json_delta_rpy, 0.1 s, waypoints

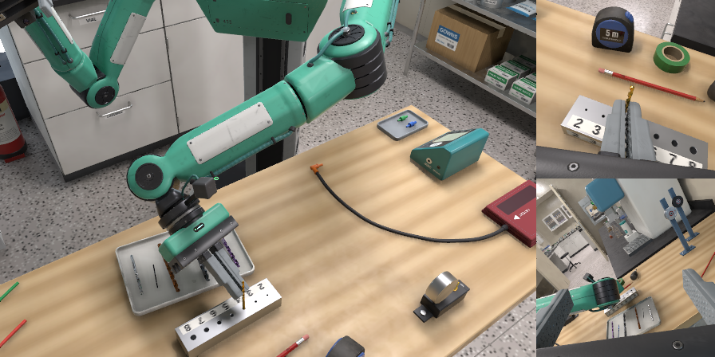R 536 -330 317, 83 56 -7, 49 -78 -39, 110. L 792 104 69, 45 72 -52, 85 -53 0, 3. Camera 1187 216 684, -72 -13 -69, -19 98 2

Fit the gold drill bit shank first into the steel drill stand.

{"right": {"position": {"x": 0.3, "y": -0.4, "z": -0.3}}, "left": {"position": {"x": 0.3, "y": -0.4, "z": -11.6}, "rotation": {"roll": -0.3, "pitch": 0.3, "yaw": -0.5}, "grip": 0.00}}
